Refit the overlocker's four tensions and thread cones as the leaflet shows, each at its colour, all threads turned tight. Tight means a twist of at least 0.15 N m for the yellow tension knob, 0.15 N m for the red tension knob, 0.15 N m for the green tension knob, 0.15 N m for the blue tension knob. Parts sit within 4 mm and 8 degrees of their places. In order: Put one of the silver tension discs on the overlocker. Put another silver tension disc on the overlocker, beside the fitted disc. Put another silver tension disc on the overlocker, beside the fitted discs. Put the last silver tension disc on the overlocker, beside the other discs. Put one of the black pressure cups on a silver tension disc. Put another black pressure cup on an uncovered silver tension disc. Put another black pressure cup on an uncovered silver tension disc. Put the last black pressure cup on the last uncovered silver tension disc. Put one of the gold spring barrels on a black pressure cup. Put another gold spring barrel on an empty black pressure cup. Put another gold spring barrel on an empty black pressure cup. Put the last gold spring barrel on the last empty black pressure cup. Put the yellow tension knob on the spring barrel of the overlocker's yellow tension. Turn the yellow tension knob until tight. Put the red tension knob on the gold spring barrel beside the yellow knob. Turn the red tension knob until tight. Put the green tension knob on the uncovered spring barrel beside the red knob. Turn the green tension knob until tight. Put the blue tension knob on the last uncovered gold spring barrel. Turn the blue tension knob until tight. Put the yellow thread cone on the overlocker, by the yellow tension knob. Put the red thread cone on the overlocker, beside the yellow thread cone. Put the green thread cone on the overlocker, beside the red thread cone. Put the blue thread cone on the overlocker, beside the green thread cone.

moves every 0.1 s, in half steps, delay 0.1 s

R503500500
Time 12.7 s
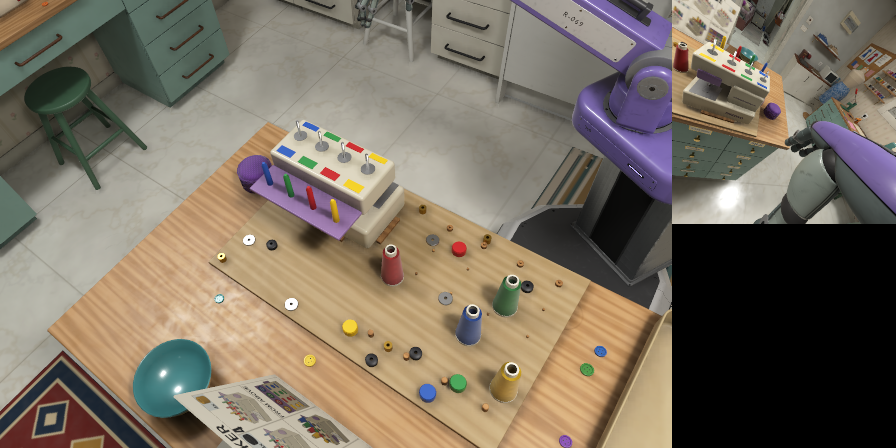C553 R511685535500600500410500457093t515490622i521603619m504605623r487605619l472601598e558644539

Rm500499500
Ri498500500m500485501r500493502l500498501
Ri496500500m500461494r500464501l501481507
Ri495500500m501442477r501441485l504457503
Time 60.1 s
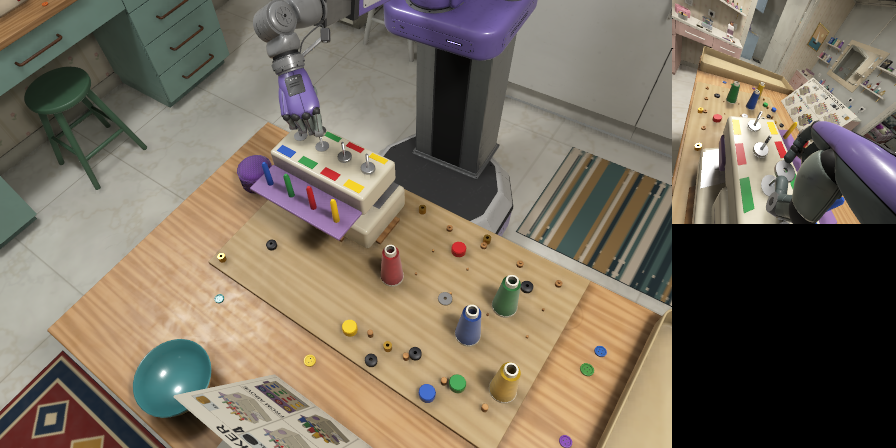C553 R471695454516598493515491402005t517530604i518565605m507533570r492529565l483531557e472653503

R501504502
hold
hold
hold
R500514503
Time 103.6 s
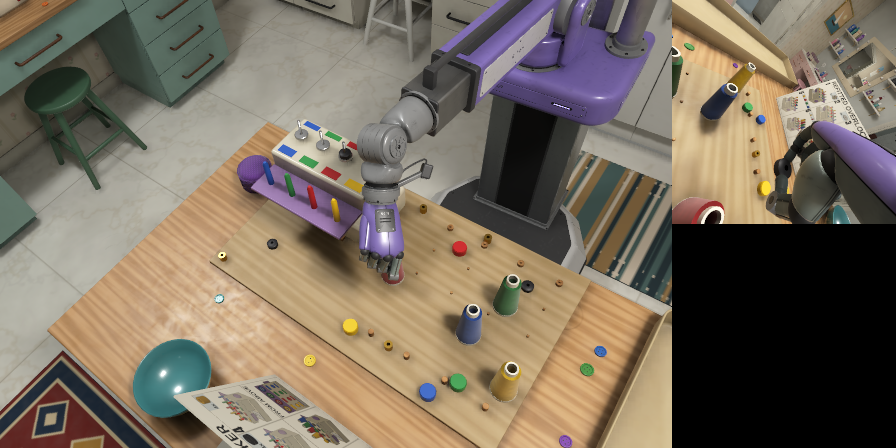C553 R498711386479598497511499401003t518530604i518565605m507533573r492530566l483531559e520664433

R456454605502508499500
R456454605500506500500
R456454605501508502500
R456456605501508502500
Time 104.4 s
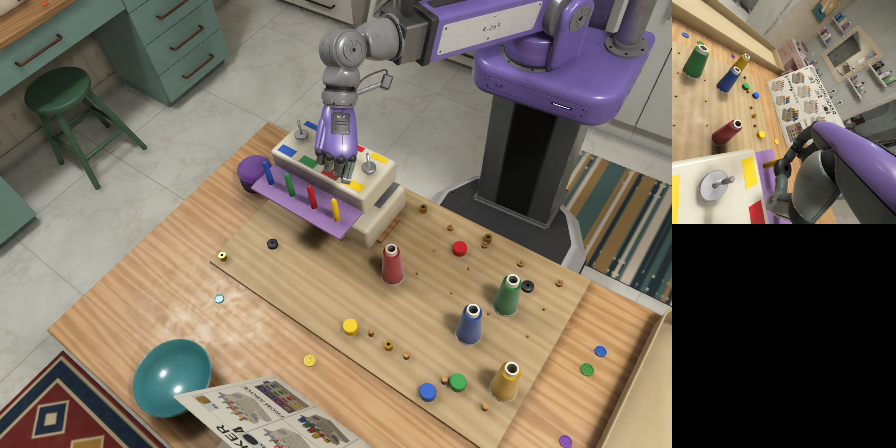C553 R480692430479598499501499400003t518530604i518565605m507532571r492529564l483530557e509648472

R455468606503508500500
R459476598501506502500
R465490586500506500500
R475508566
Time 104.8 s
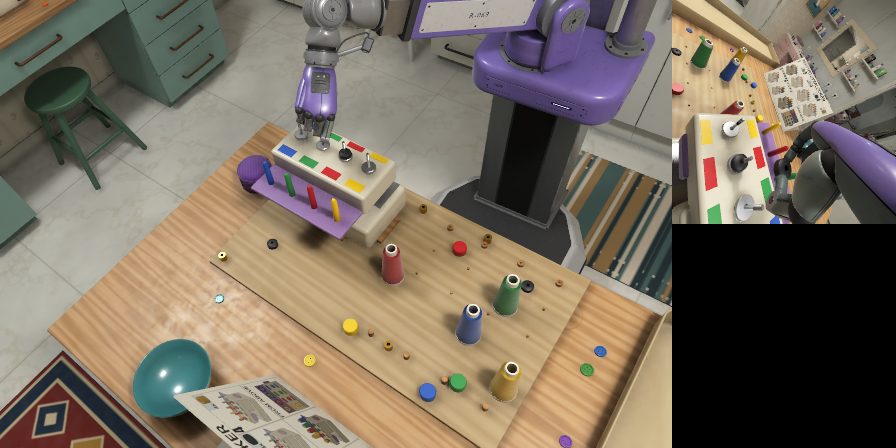C553 R472687450479598500497499400003t518530604i518565605m507532571r492529564l483530557e504644487

R485522536
R495526514t500504499i500496499m500500499l501501500
R500518503i500497499m500501500
R501510502t500502499i500498500m500501502r499501500l501501502
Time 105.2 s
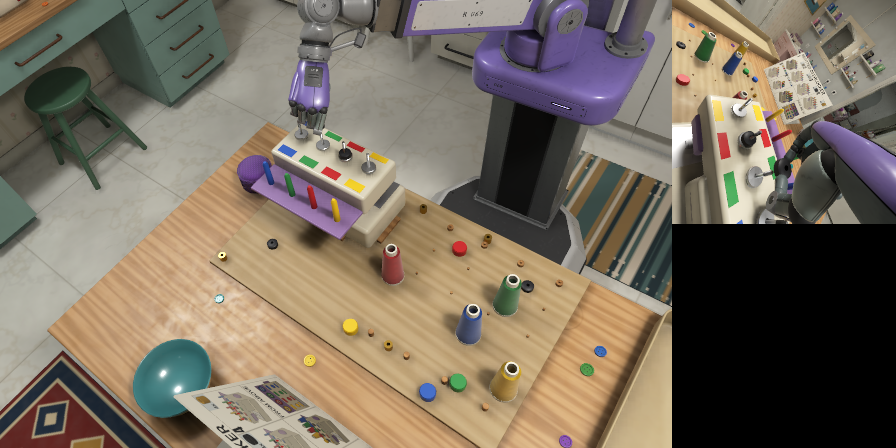C553 R470692454480598500496499400003t517530604i518565605m507532570r492529564l483531557e502648491

Rm500501505r499501502l500500504
Ri500498499m500501506r499501503l500500505
Rr500500503l501500505
R504498502
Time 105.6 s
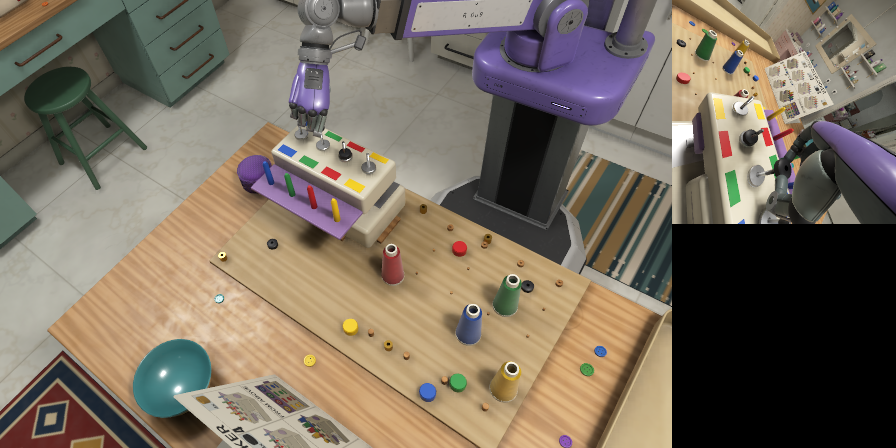C553 R470692454479598501496500400004t517530604i518566605m507533576r492530568l483531561e502648490

hold
hold
Rm500500502r499500500l500500502
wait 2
R502508503
R502514503
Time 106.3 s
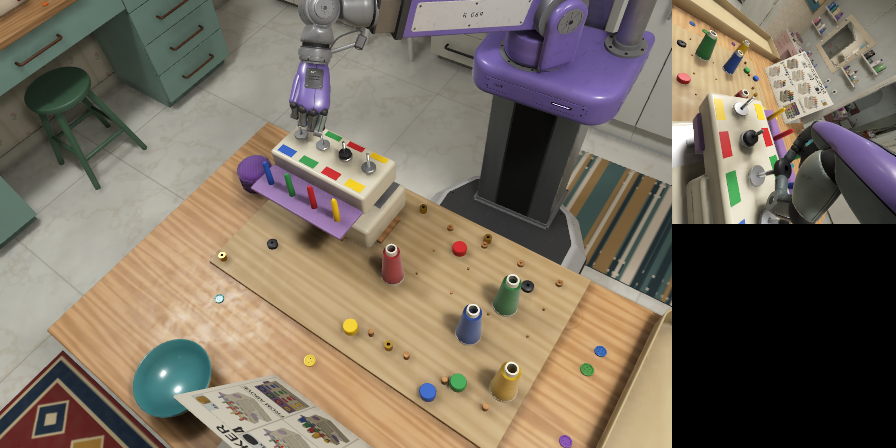C553 R470692454479598501496500400004t517530604i518566605m507533578r491530571l482531563e502648491

R502514503
R503510500
R503508500
R503506500
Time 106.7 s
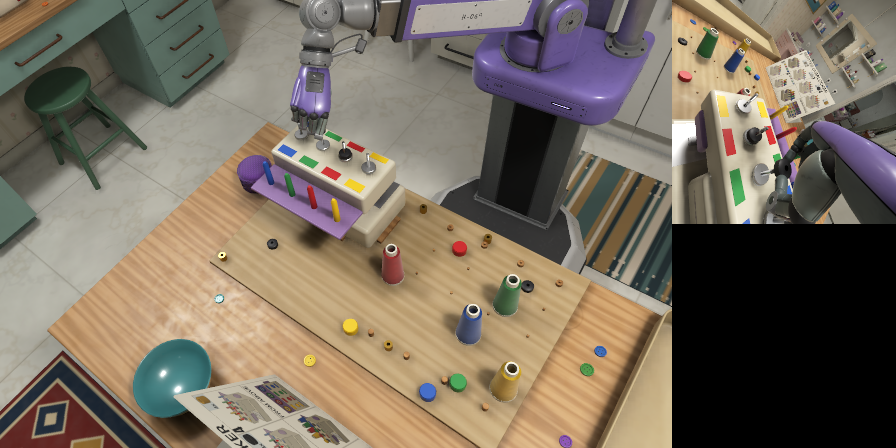C553 R470695454479598501496500400004t517530604i518566605m507533578r491530571l482531563e502650491

hold
hold
R502500503
hold
